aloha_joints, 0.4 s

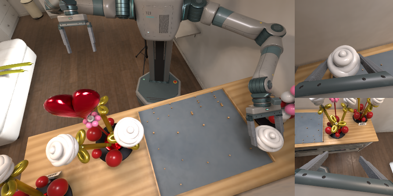R joints 125 78 -88 132 -81 91 -135, 474 -377 397, 49 9 -87, 18 -98 0, 128. L joints 80 68 -87 91 37 -48 63, 786 586 201, 79 26 -56, 30 -95 -2, 113. Torso joints 681. Base. Camera 1026 101 882, -51 -13 -85, -15 99 -6
[1.398, 1.180, -1.518, 1.592, 0.651, -0.835, 1.094, 0.88, 2.182, 1.369, -1.534, 2.308, -1.414, 1.582, -2.350, 1.00, 0.681, 0.000, 0.000, 0.000]

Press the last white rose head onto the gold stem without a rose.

[1.493, 1.156, -1.491, 1.802, 0.662, -0.984, 1.063, 0.87, 2.185, 1.367, -1.533, 2.304, -1.411, 1.584, -2.351, 1.00, 0.680, 0.000, 0.000, 0.000]
